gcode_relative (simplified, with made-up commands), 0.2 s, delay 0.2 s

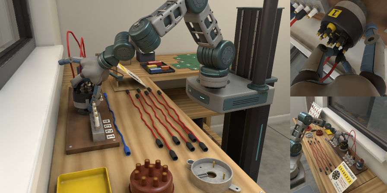R 700 54 1000, 59 -56 -58, 71 70 4, 0, tips 0 -6 150, 104 0 153, 0 3 152, -97 0 155. Base. Camera 756 962 1283, -32 -88 -36, -94 35 -2

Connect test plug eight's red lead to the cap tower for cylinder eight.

G91 G1 X-2.3 Y2.2 Z4.4 A10.4 B5.0 C-6.4 S24.6
M100 (thumb) 0.0 -8.3 3.8
M100 (index) 8.7 0.0 -7.6
M100 (middle) 0.0 12.7 5.0
M100 (ring) -3.4 0.0 -2.5
